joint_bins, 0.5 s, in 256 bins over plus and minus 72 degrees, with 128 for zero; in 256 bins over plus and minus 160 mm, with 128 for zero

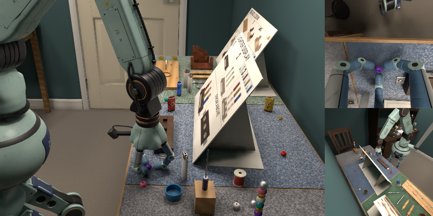R joints 38 32 118 15 23 -91, 308 -267 -1, 0 0 -100, 78 63 0, 23, tips 0 -19 132, 17 10 132, -17 10 132. Torso joints 248. Base. Camera 112 -912 548, 30 83 -47, 94 -34 0

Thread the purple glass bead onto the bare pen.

128 128 128 128 128 128 19 128 129 128 127 126 128 130 126 128 128 128 128 128
